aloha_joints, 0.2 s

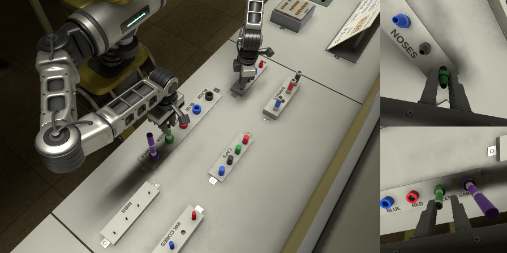R joints 94 42 -100 130 -92 82 -91, 312 -120 137, 0 0 -100, -1 -100 0, 25. L joints 99 57 -124 117 -98 64 -80, 374 248 50, 0 0 -100, 64 -76 0, 18. Torso joints 366. Base. Camera 667 -479 906, -33 43 -84, 80 60 0
[1.726, 0.989, -2.162, 2.034, -1.712, 1.122, -1.388, 0.16, 1.643, 0.730, -1.743, 2.275, -1.609, 1.439, -1.585, 0.23, 0.366, 0.000, 0.000, 0.000]

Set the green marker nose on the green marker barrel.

[1.741, 0.968, -2.137, 2.066, -1.698, 1.152, -1.255, 0.13, 1.643, 0.867, -1.748, 2.236, -1.608, 1.443, -1.734, 0.14, 0.366, 0.000, 0.000, 0.000]
